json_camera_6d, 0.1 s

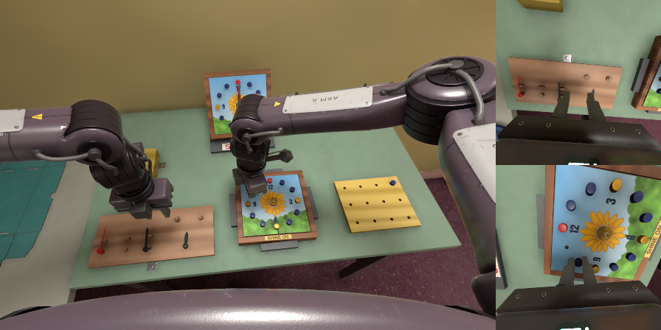R 8 74 688, 0 56 83, 31 79 -53, 14. L -216 115 580, 0 55 83, 99 -9 5, 32. Base. Head 0 56. Camera 658, 0 -56 -83
{"right": {"position": [0.008, 0.074, 0.688], "rotation": [0.952, -0.254, 0.171, 0.306, 0.791, -0.530], "gripper": 0.014}, "left": {"position": [-0.216, 0.115, 0.580], "rotation": [-0.104, -0.828, 0.551, 0.995, -0.089, 0.055], "gripper": 0.032}, "base": [0.000, 0.000, 0.000], "head": [-0.002, 0.978]}

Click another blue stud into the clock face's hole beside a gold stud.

{"right": {"position": [0.008, 0.074, 0.688], "rotation": [0.952, -0.254, 0.172, 0.306, 0.791, -0.529], "gripper": 0.024}, "left": {"position": [-0.216, 0.115, 0.580], "rotation": [-0.104, -0.828, 0.551, 0.995, -0.088, 0.056], "gripper": 0.032}, "base": [0.000, 0.000, 0.000], "head": [-0.001, 0.978]}
